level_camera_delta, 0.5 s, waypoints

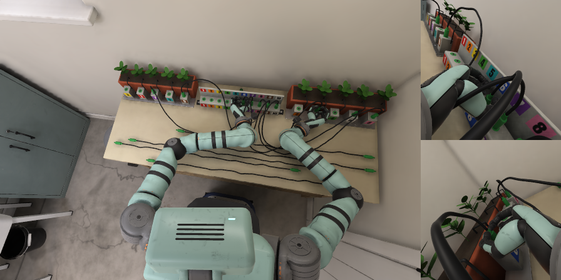R 372 855 382, 26 11 96, 97 1 -26, 0, tips 19 31 90, 17 46 92, 6 36 54. L 60 865 437, 48 31 82, 87 -9 -48, 10, tips 15 -23 91, 15 -56 91, 5 -37 63. Base. Camera 940, -10 96 28, 99 10 0

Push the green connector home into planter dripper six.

R501500499499500501500t497500499i498502498m500500505 L501501501500500500501t500500499i500500500m501500500
